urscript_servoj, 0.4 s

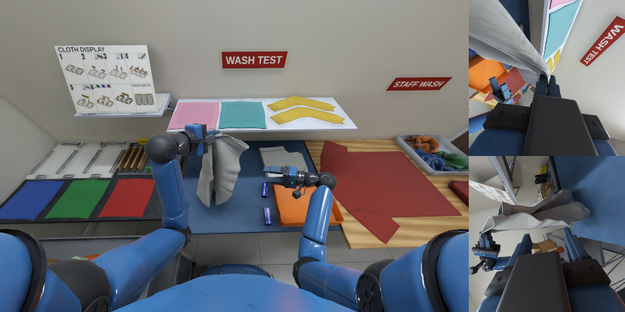R joints 21 3 110 74 -98 22, 494 -150 1096, 34 89 -31, -11 -29 -95, 66. L joints -6 21 141 27 -100 98, 542 71 1295, 73 -52 -44, 52 0 86, 7. Torso joints 766. Base. Head 0 50. Camera 108 0 1688, 64 0 -77, 0 -100 0
servoj([0.3733, 0.0592, 1.9281, 1.2890, -1.7054, 0.3917]) # right
rq_move(77) # right
servoj([-0.0981, 0.3647, 2.4535, 0.4678, -1.7405, 1.7139]) # left
rq_move(236) # left
set_torso([0.766])
set_base([0.000, 0.000, 0.0000])
set_head([0.0001, 0.8712])

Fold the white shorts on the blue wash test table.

servoj([-0.0941, 0.3626, 2.4542, 0.4780, -1.7352, 1.7470]) # left
rq_move(240) # left
